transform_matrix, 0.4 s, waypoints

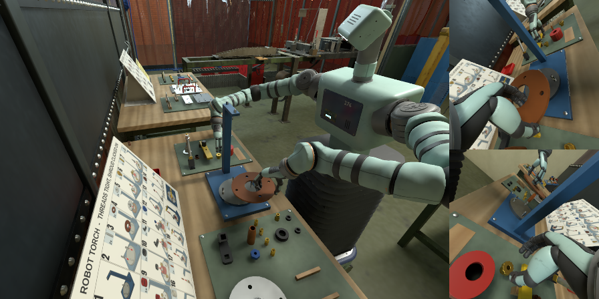R 519 -262 66, 0 0 -100, 33 94 0, 37, tips 13 14 104, 20 64 105, 5 64 105. L 467 130 126, -1 0 -100, -71 70 1, 40, tips 12 -13 104, 20 -66 105, 5 -66 105. Base. Camera 781 569 624, -28 -79 -55, -95 32 1
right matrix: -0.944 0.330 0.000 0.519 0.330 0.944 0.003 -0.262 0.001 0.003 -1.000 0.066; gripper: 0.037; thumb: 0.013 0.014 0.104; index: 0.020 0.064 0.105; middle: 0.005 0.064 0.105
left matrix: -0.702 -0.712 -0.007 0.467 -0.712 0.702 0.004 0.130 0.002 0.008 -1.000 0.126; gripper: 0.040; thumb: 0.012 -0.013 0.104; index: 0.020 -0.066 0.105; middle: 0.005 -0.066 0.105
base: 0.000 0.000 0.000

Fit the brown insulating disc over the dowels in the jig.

right matrix: -0.944 0.330 0.000 0.518 0.330 0.944 0.004 -0.263 0.001 0.004 -1.000 0.066; thumb: 0.013 0.015 0.105
left matrix: -0.695 -0.719 -0.005 0.482 -0.719 0.695 -0.003 0.044 0.005 0.002 -1.000 0.133; gripper: 0.025; thumb: 0.014 -0.032 0.101; index: 0.019 -0.055 0.103; middle: 0.005 -0.056 0.102
